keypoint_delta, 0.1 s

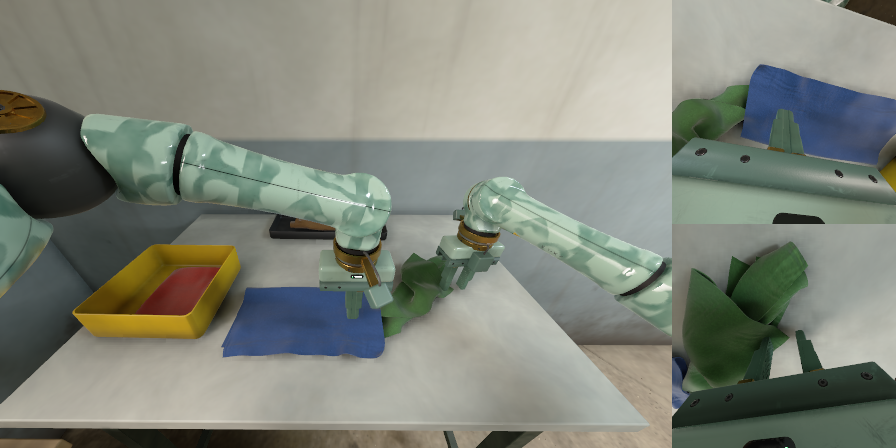R 267 383 363, -6 100 0, 99 6 14, 33. L 30 342 261, -1 100 0, -100 -1 0, 0. Base. Head 0 32. Camera 1242, 0 52 85, 100 0 0

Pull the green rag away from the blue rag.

R500502500 L500500500496500500505500500 B500500500 E499500
